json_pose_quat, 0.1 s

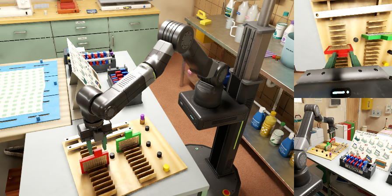R 686 265 950, 0 0 -100, -99 -16 0, 42. Base. Camera 730 931 1630, -27 -78 -57, -95 31 3
{"arm": {"position": [0.686, 0.265, 0.950], "rotation": [0.000, -0.760, 0.650, 0.001], "gripper": 0.042}, "base": [0.000, 0.000, 0.000]}

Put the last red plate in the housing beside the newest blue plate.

{"arm": {"position": [0.686, 0.265, 0.940], "rotation": [0.001, -0.762, 0.648, 0.003]}}
